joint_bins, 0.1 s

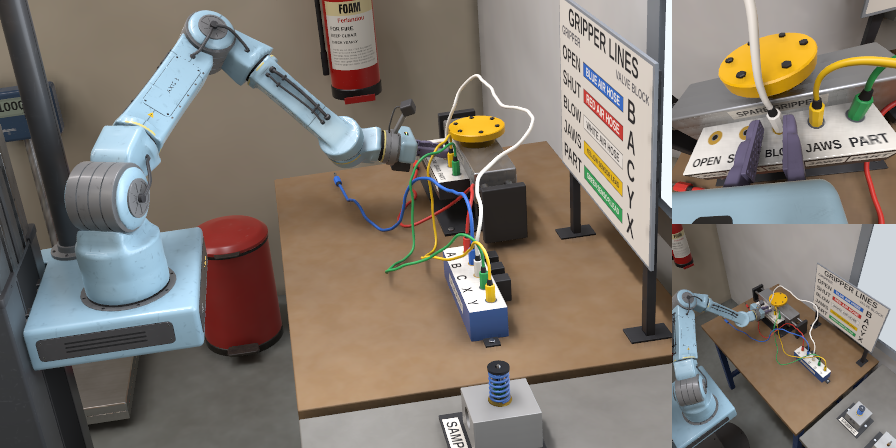R joints -66 65 -52 110 34 -42 -133, 666 240 118, 97 -1 -25, -1 -100 1, 24. Torso joints 510. Camera 370 -1591 870, 4 90 -43, 99 -9 -11

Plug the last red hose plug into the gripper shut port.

123 125 127 134 130 129 128 126 128
